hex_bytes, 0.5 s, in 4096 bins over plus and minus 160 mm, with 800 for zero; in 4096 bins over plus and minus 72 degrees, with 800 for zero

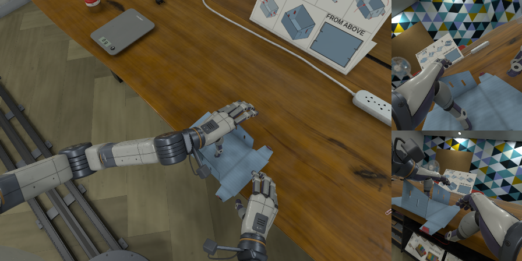R 74 738 218, -9 67 74, 50 -61 61, 80, tips 15 -1 125, 21 94 125, 4 94 125, -12 95 122, -28 96 107. L 58 717 374, 51 84 21, -65 53 -54, 96, tips 15 36 106, 21 -130 107, 4 -131 108, -13 -130 104, -30 -123 86. Camera 758, -8 87 48, 100 9 0

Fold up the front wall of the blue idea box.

9018C28057FD80C8C12A58008008008008008008008008008008008008008008007ED8228388008008000007F4804801800800800800800800800800800800800800
